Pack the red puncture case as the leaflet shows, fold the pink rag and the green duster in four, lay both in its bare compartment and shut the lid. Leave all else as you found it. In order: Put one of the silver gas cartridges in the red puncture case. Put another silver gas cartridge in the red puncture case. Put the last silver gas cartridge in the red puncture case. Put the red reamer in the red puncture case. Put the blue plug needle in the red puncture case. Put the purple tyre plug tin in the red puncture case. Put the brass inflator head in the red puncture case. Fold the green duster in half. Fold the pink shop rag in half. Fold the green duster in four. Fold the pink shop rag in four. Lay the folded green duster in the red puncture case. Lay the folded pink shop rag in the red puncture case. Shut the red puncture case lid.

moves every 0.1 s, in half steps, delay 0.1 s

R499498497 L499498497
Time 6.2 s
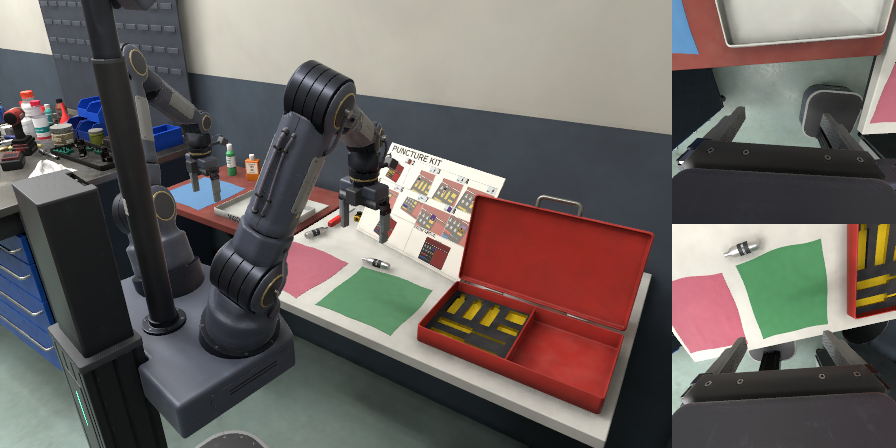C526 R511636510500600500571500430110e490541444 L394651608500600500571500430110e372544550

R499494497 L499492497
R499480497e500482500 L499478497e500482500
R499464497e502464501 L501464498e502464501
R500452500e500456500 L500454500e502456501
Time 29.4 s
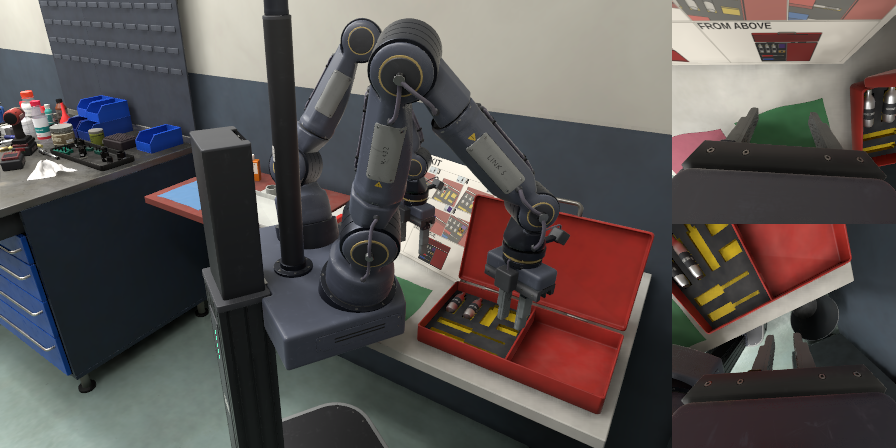C526 R574642432500600500555500416026e520526430 L543661541500600500552500415073e511532553

L444490590500522500507
L445490593502522501500
L447490594502522501506
L450492596500524500500
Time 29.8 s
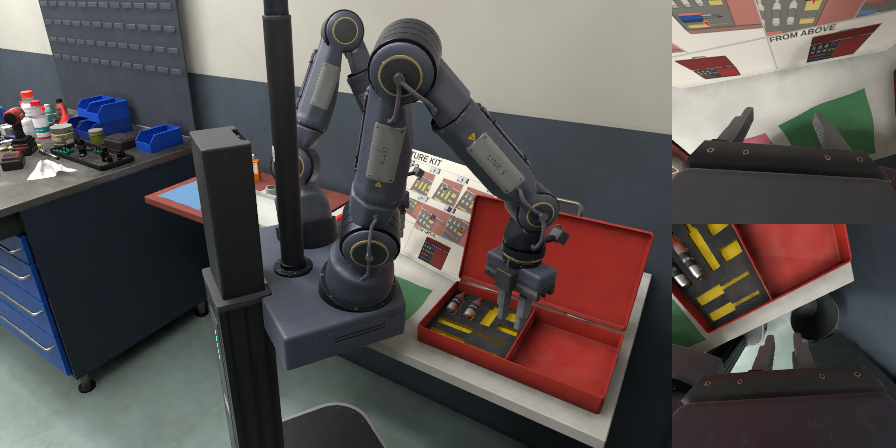C526 R574642432500600500555500416026e520526430 L531658561500600499537499407087e499529568

L451494599500526500506
L453496598502526501500
L460498599503526499504
L463502601503528499500
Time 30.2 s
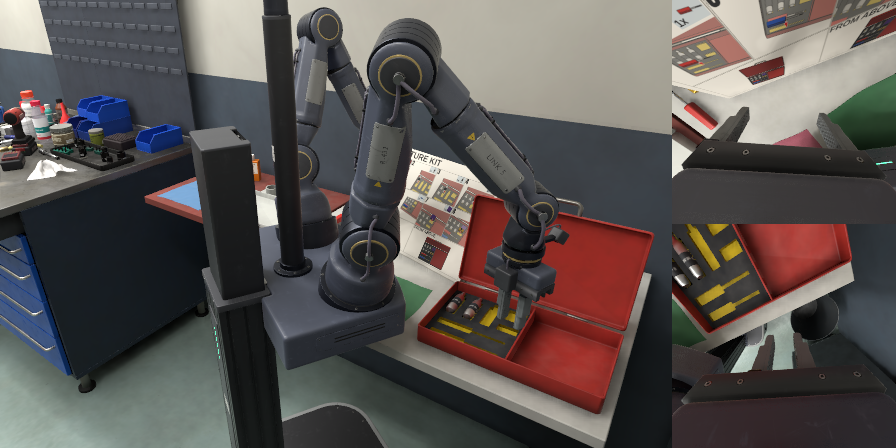C526 R574642432500600500555500416026e520526430 L520657585500600499516499401103e483529581

L467504606502530501503
L472508606502532501500
L480510604500532500500
L486514605500534500500
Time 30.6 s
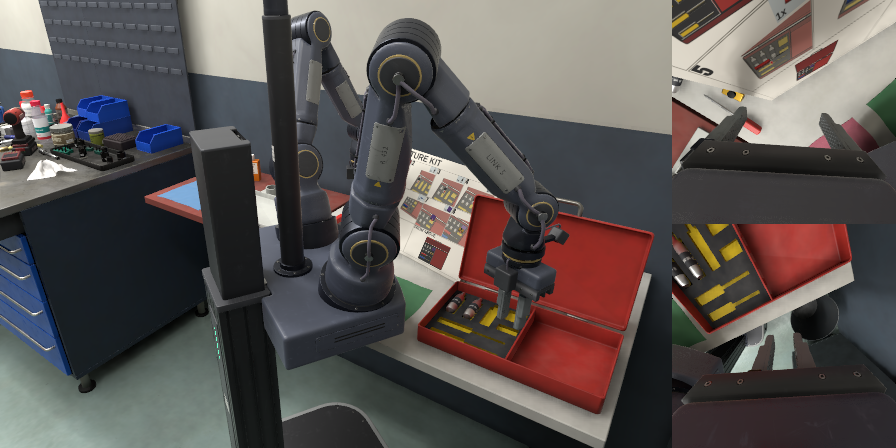C526 R574642432500600500555500416026e520526430 L514658605500600500497500400106e480532587

L496520604502536501504
L504526601503538499500
L510530600501538498500
L515536598500538500500
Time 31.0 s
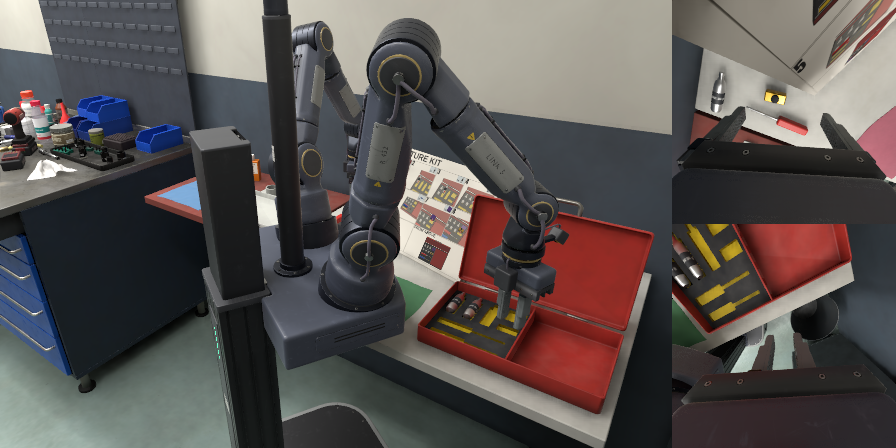C526 R574642432500600500555500416026e520526430 L513663628500600500470500405110e482539598

L517540579502532501500
L514542556503524499500
L510532531501514498500
L503514511
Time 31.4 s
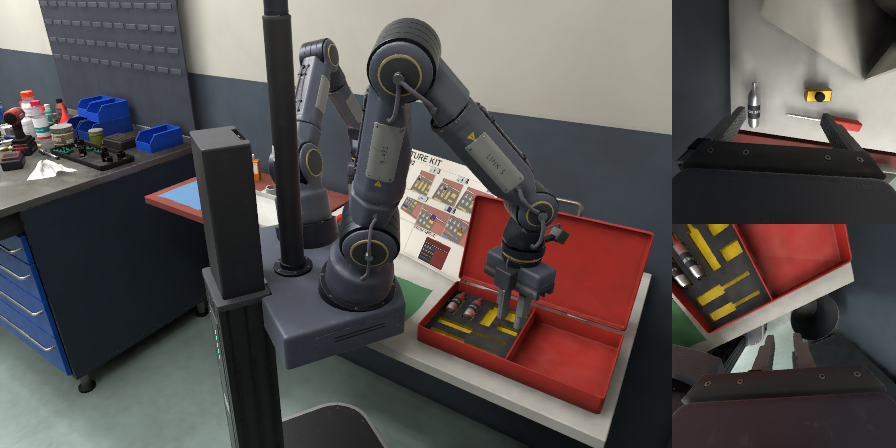C526 R574642432500600500555500416026e520526430 L516672646500600499448499414110e485551610

hold
hold
hold
hold
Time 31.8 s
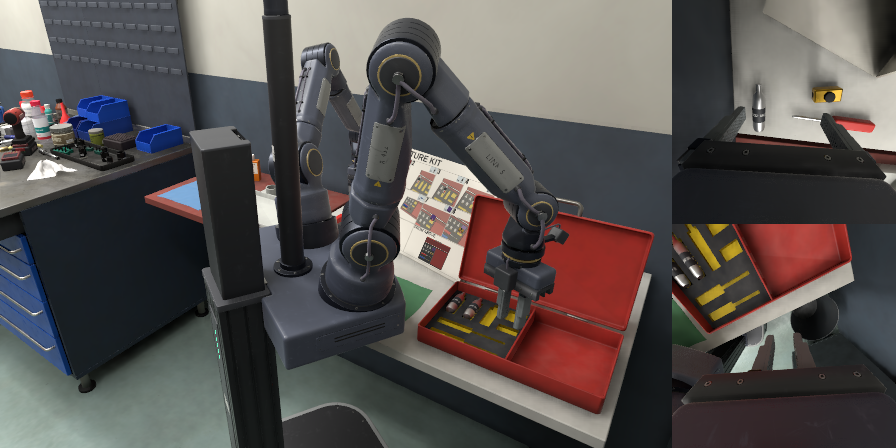C526 R574642432500600500555500416026e520526430 L517674647500600499447500415110e486553612

hold
L499498497
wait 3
L500516500
L501532503500502500500
L499538502
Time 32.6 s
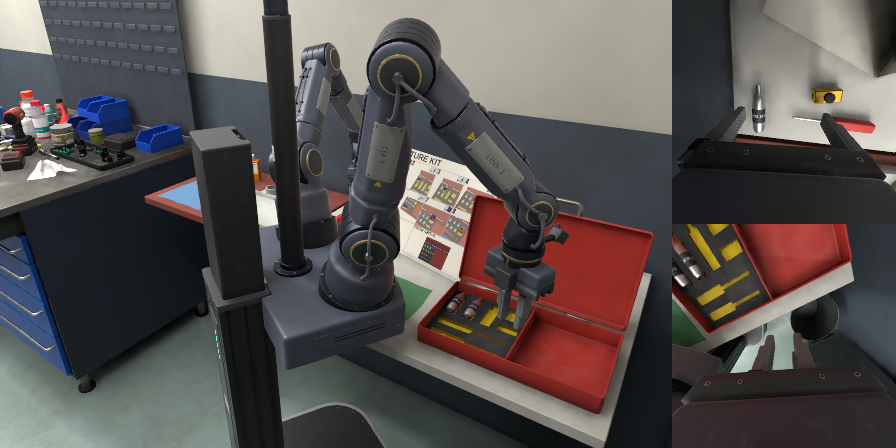C526 R574642432500600500555500416026e520526430 L517676647500600499447500415110e487555613

L498534499
L498520499
hold
hold
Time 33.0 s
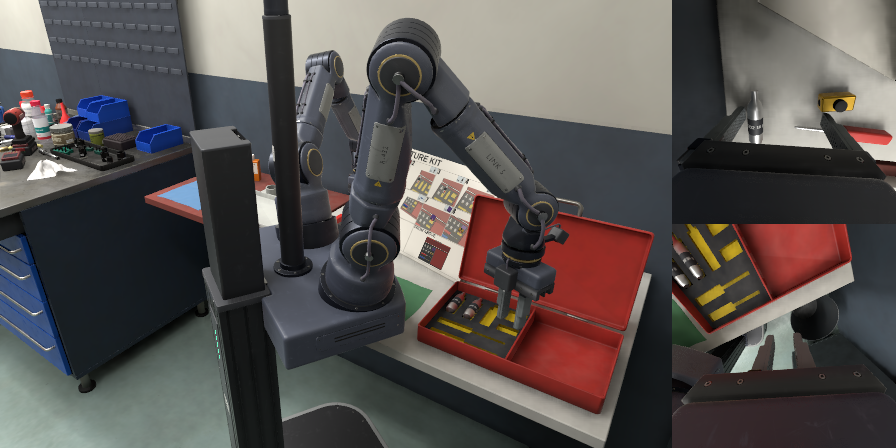C526 R574642432500600500555500416026e520526430 L517682647500600499446500416110e488558615

L498498499500500500460
L498498499500500500460
L498498499500500500460
L499498497500500500460
L499498497500500500460
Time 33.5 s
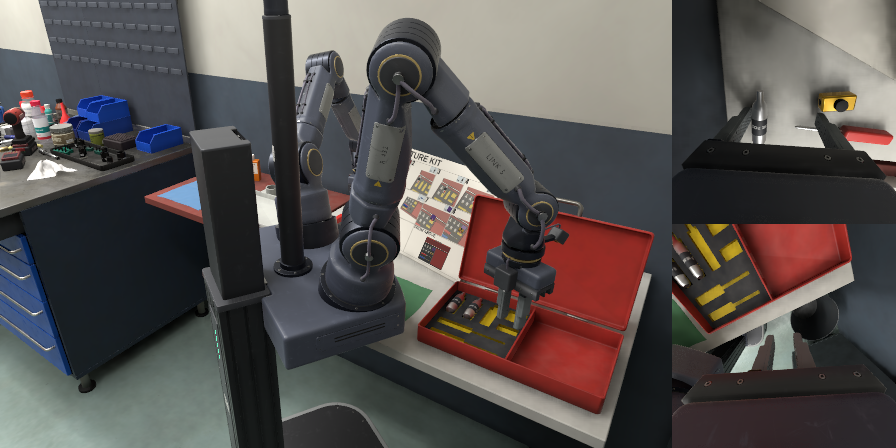C526 R574642432500600500555500416026e520526430 L517682647500600499446499416085e488558615

L498498499501500498460
L498498499501500498460
L498498499500500500460
L501498498500500500460
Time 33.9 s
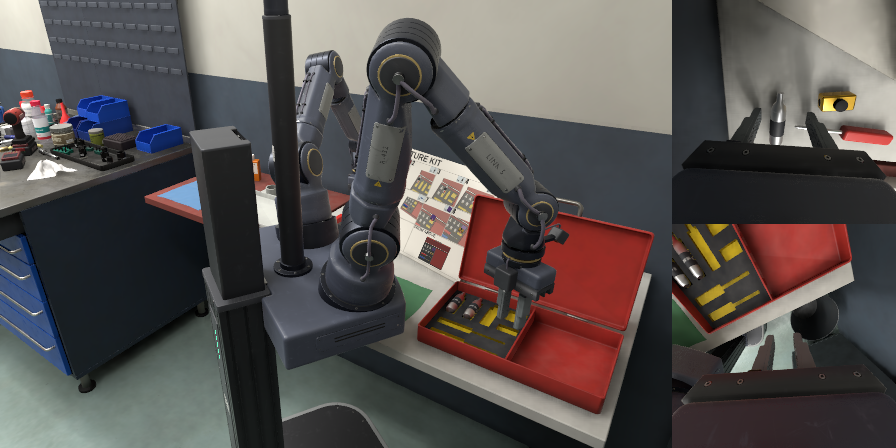C526 R574642432500600500555500416026e520526430 L517682647500600500446500416050e488558615

L500498500500500500460
L498498499500500500471
hold
hold
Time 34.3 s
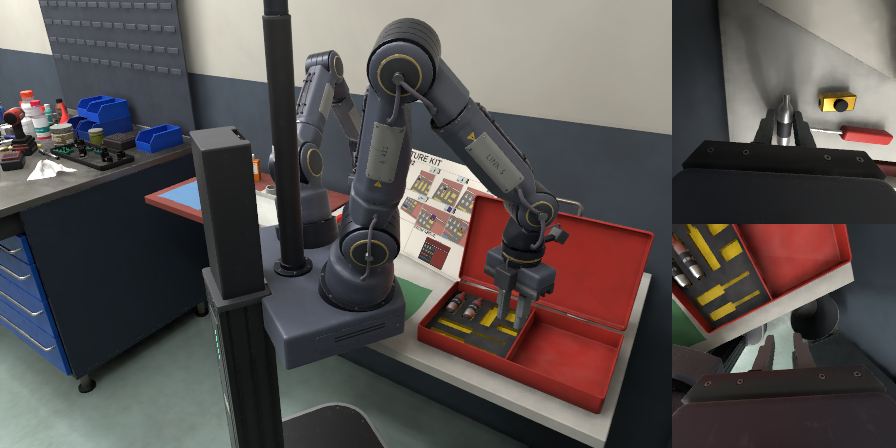C526 R574642432500600500555500416026e520526430 L517682647500600499446500416022e488558615

hold
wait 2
L498474496
L495450493500498500500
L485434470500492500500
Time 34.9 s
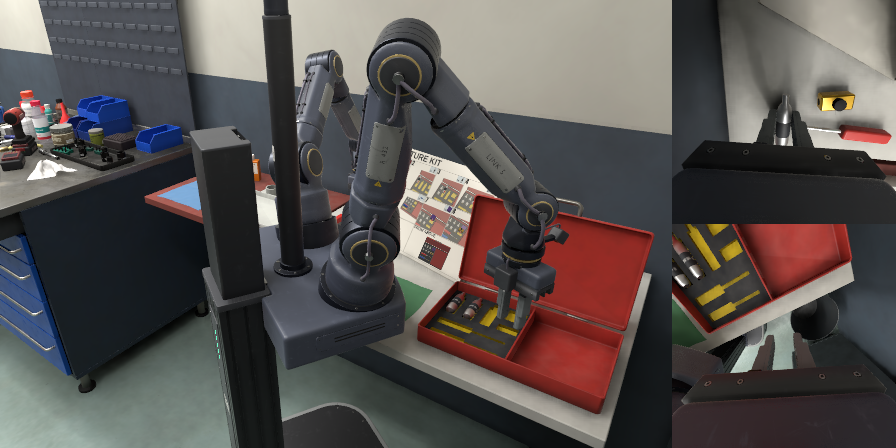C526 R574642432500600500555500416026e520526430 L517678647500600500446500416021e486554613

L472430447500486500500
L467436428500482500500
L469446418499480502500
L475454407499478502500
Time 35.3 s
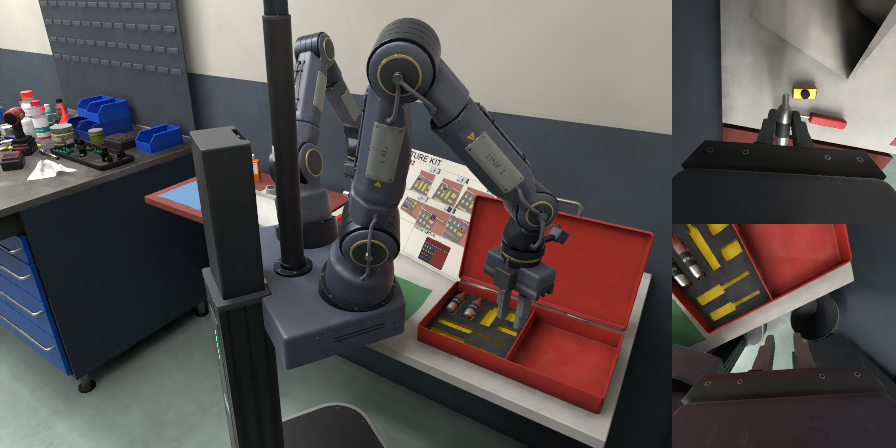C526 R574642432500600500555500416026e520526430 L511664635501600500456500410021e479540600

L480460401500474500500
L492468401500474500500
L504474396500474500500
L515480393499474502500
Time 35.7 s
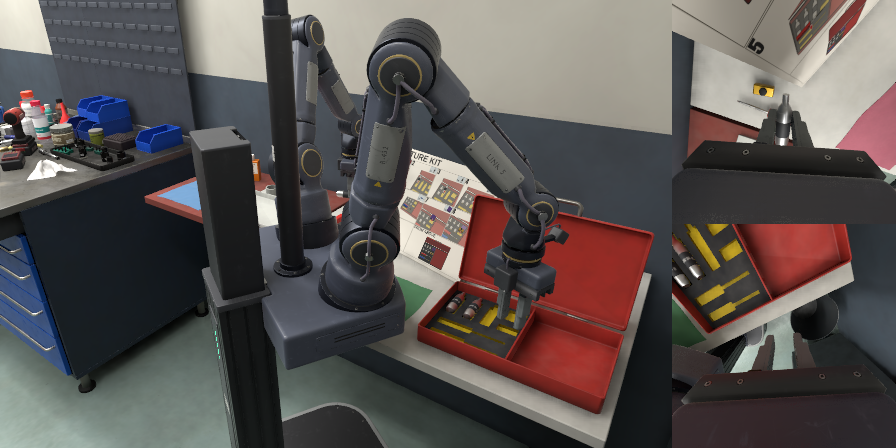C526 R574642432500600500555500416026e520526430 L508657616500600501472501404021e475533590

L523484398497474501500
L531488400498474499500
L538492402498474499500
L542496402500476500500
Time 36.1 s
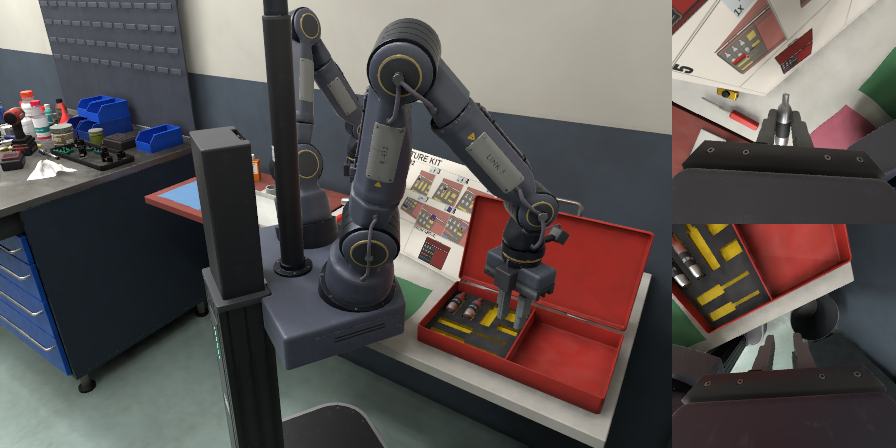C526 R574642432500600500555500416026e520526430 L513654594500600500491500400021e473529582

L545498401500476500500
L549500401498474499500
L549500406498474499500
L549502406498476499500
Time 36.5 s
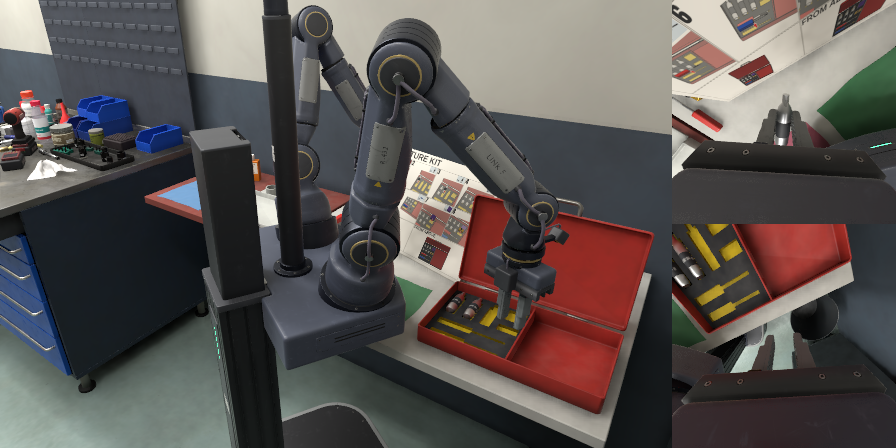C526 R574642432500600500555500416026e520526430 L523653572500600501509501400021e483528578

L550502409498476499500
L552502408498476499500
L552504405498476499500
L552506410498476499500
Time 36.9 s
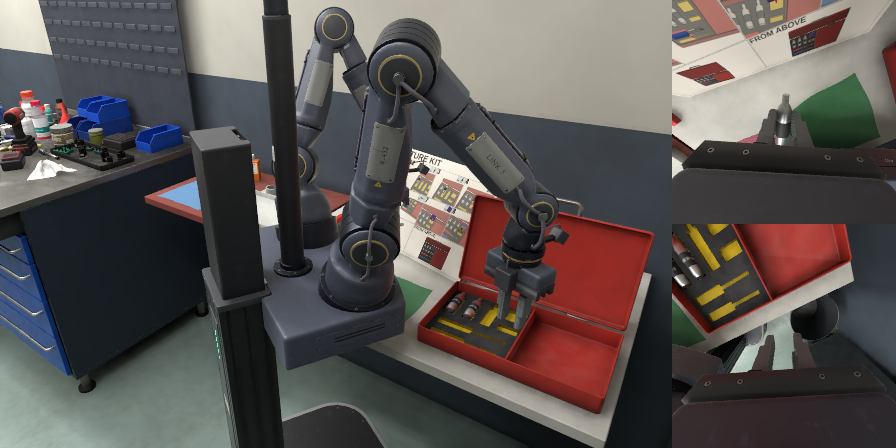C526 R574642432500600500555500416026e520526430 L535654552500600500527501404021e497529569

L554506409498474499500
L555506412500476500500
L558506411500476500500
L559508412498476499500
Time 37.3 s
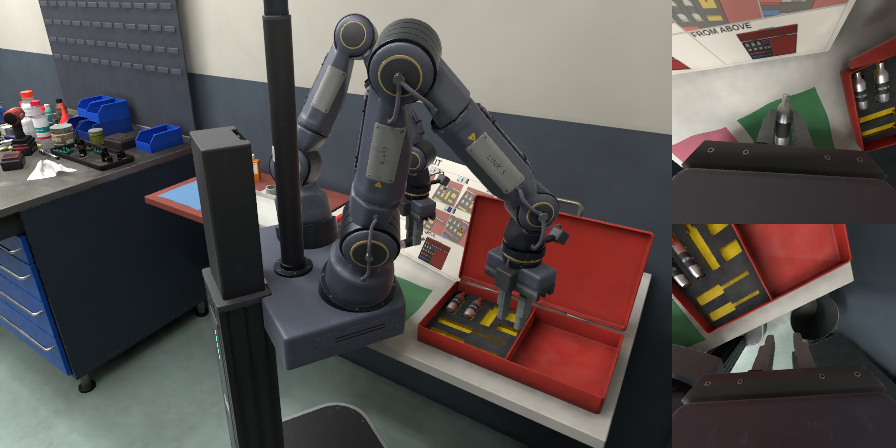C526 R574642432500600500555500416026e520526430 L547655532500600500544501410021e510532555

L562510416498474499500
L564512419499474497500
L567512423499476497500
L570514425498476499500
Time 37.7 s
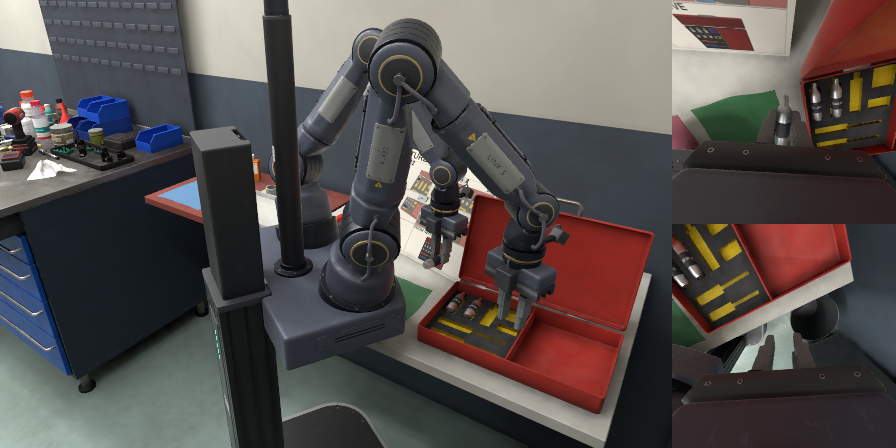C526 R574642432500600500555500416026e520526430 L563658510500600500563500422021e522541537

L572518430498476499500
L573522436500476500500e544558451
L572526438501476498500e546566452
L558530450499482497500e536558461
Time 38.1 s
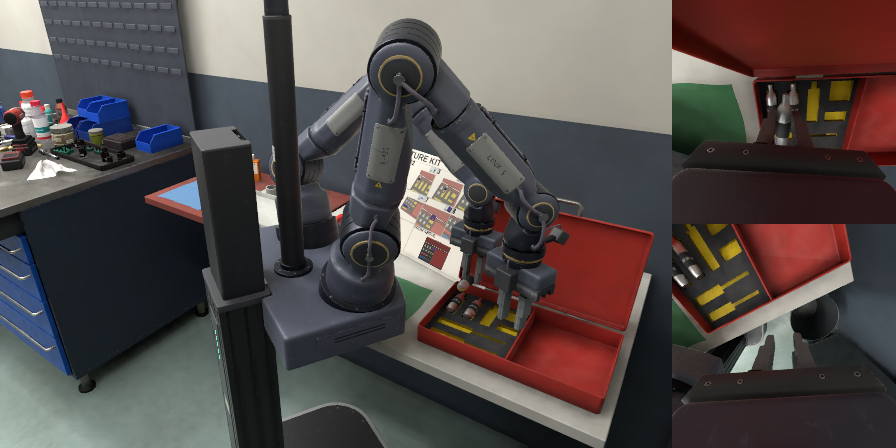C526 R574642432500600500555500416026e520526430 L577662497499600500574501433021e530550528

L538528469499488497500
L519518488
L504504498498498499500
hold
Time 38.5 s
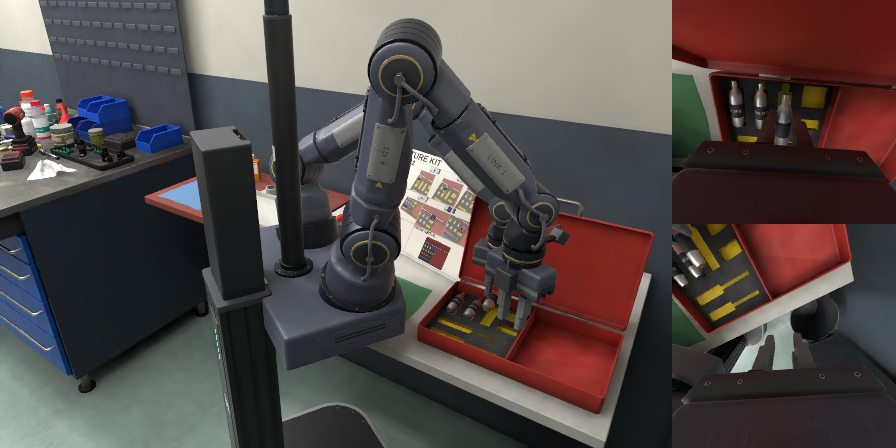C526 R574642432500600500555500416026e520526430 L586668489500600501581501441021e535560521

hold
hold
hold
L498498503
hold
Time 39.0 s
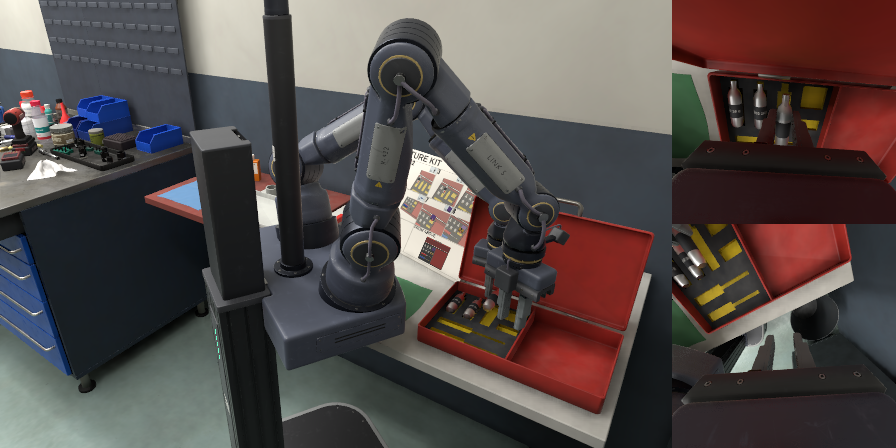C526 R574642432500600500555500416026e520526430 L586668489500600500581500441021e536559522

hold
hold
L497514501
L498530503
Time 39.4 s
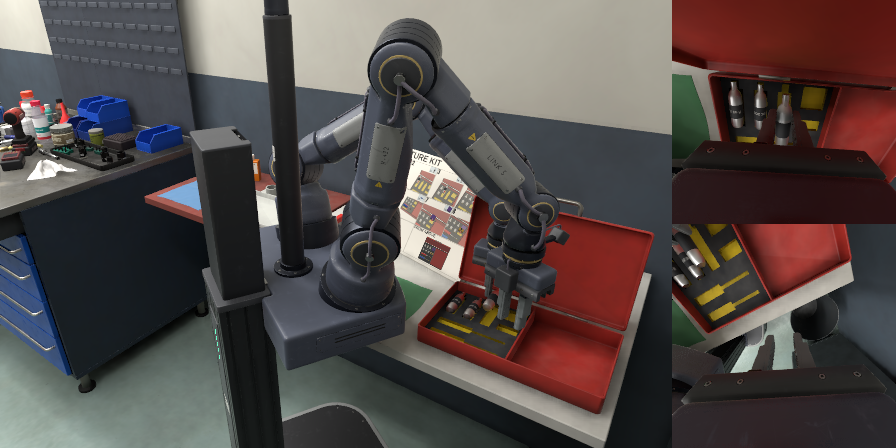C526 R574642432500600500555500416026e520526430 L587668489500600500581500441021e536559522

L500536504
L499536502
L497530501
L497522501
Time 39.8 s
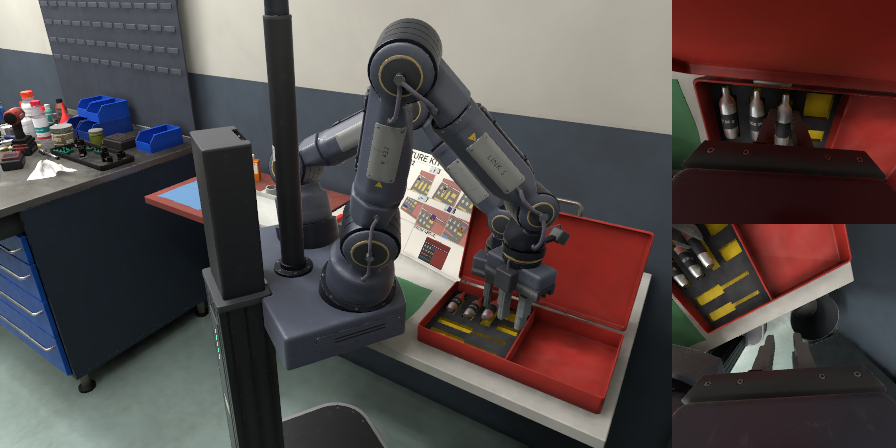C526 R574642432500600500555500416026e520526430 L587677489500600500581500441021e538564521

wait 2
L497498501
hold
L497500501500500500510
L497500501500500500506
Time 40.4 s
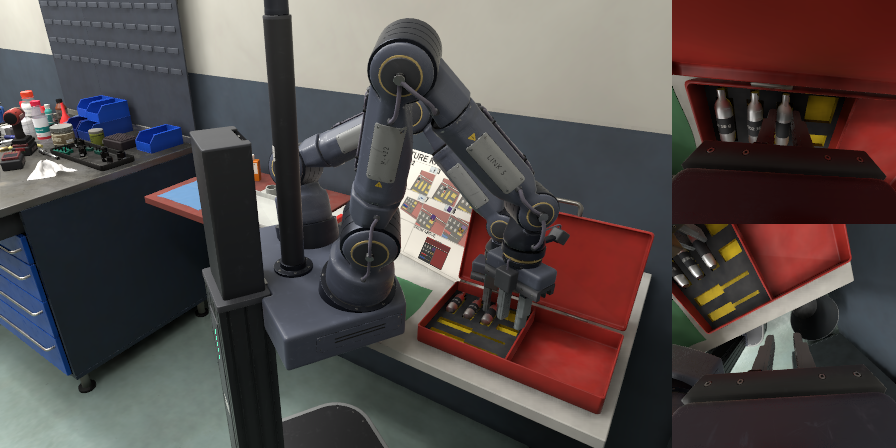C526 R574642432500600500555500416026e520526430 L587679489500600500581500441021e539566520

hold
hold
L499494502
L499474502
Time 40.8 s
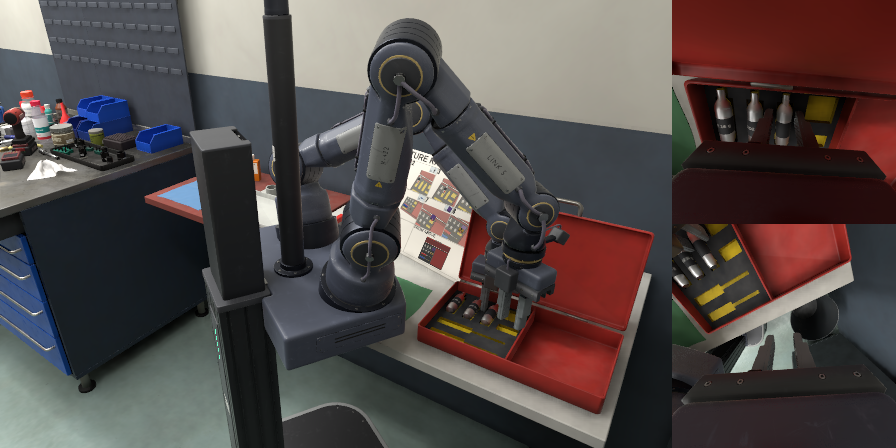C526 R574642432500600500555500416026e520526430 L587679489500600500581500441031e539566520

L495456501
L480456511
L463466525499500502500
L440476544
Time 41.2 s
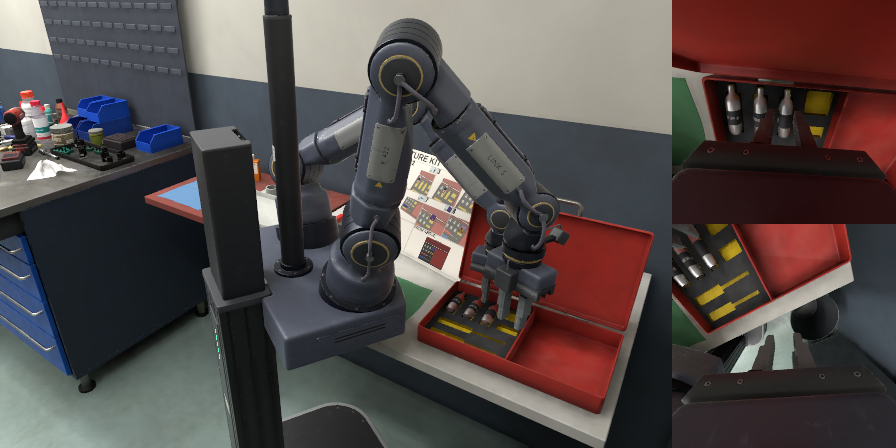C526 R574642432500600500555500416026e520526430 L585672490500600500581500441027e536560522

L422482559496500502503
L415488569496500502500
L417492573496498502505
L422494575
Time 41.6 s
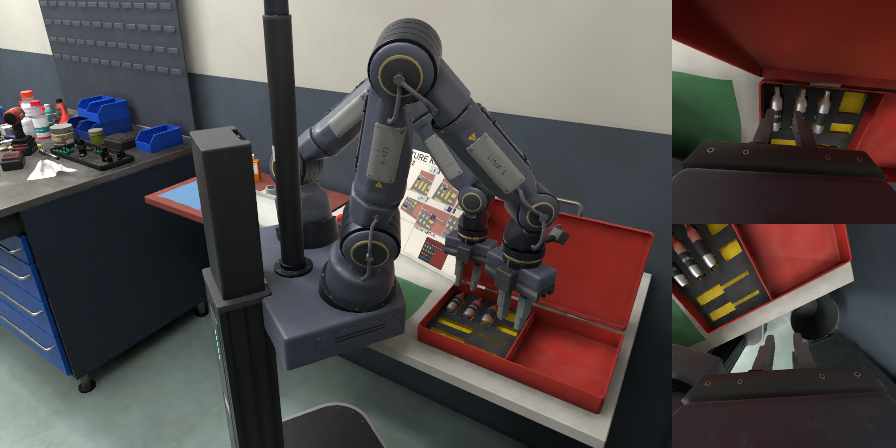C526 R574642432500600500555500416026e520526430 L568668504499600497581500442032e528546534

L427494580498500503500
L432498583498500503500
L436500588498500503503
L440500590
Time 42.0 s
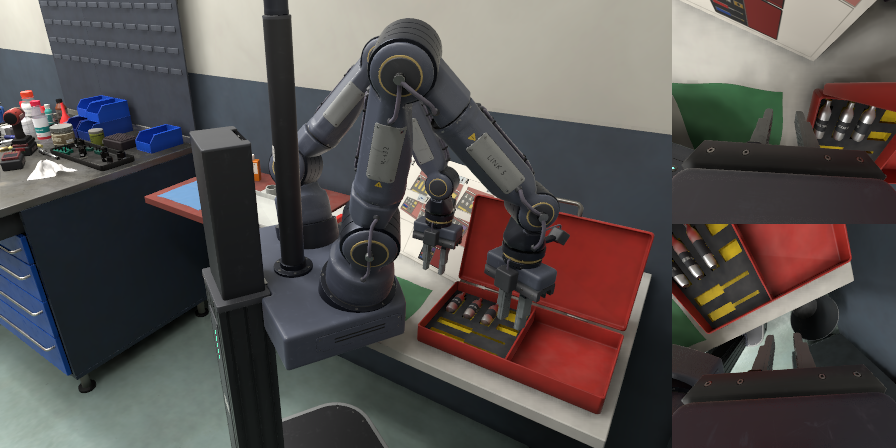C526 R574642432500600500555500416026e520526430 L553667522497600495581500442035e522539546

L441500591497500501500
L440502593497500501500
L445502593499500502500e472492574
L445502593499500502500
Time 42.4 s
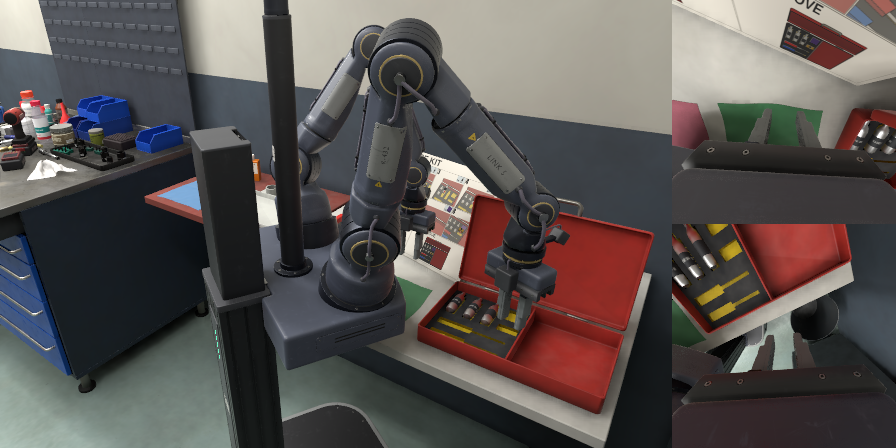C526 R574642432500600500555500416026e520526430 L542668540496600493581499442035e518537557

L446504591499500502503
L447504594499500502500
L448504592499500502504
L446504596498500503500
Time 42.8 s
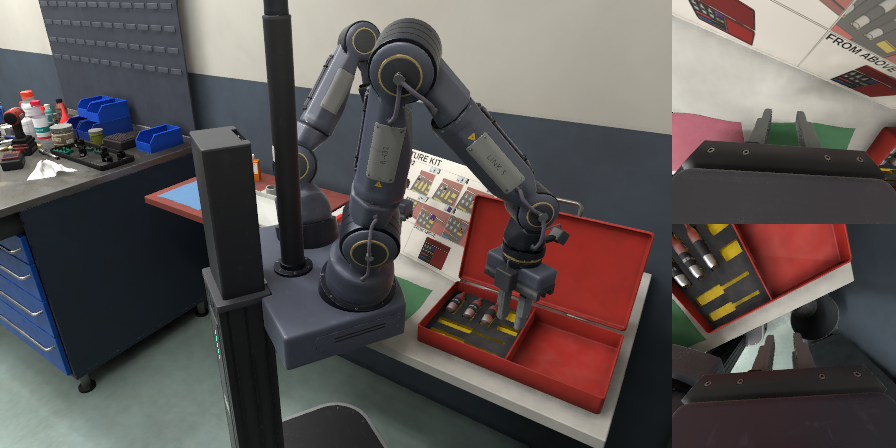C526 R574642432500600500555500416026e520526430 L530668560495600492581499442035e510536574

L446504596
L448504595499500502500
L448504592499500502500
L449504593499500502500
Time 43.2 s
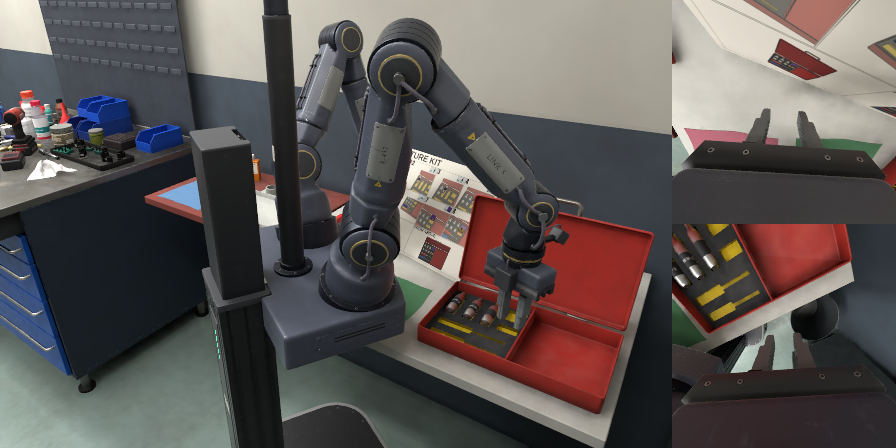C526 R574642432500600500555500416026e520526430 L519670581493599490581500442039e498537588

L450506596499502502500
L450506596498502503500
L450506596498500503500
L454508593497500501500
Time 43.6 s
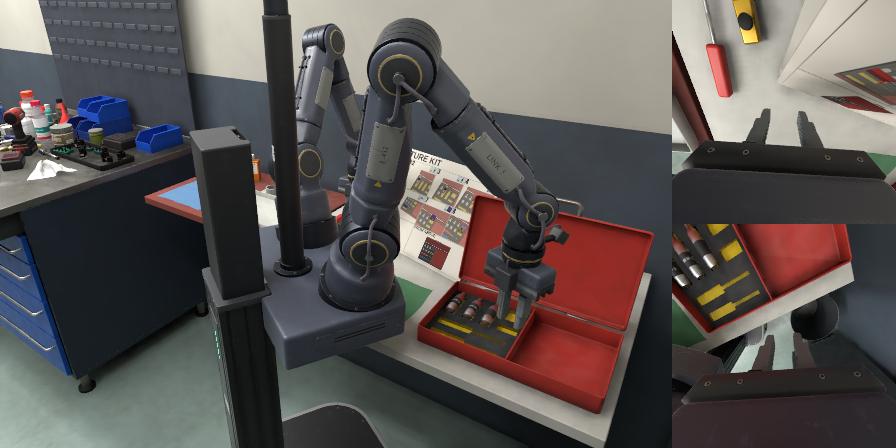C526 R574642432500600500555500416026e520526430 L507671605491599488581500441039e486541599

L455508592497500501500
L463508578499500502500
L471508559499500502500
L485504531
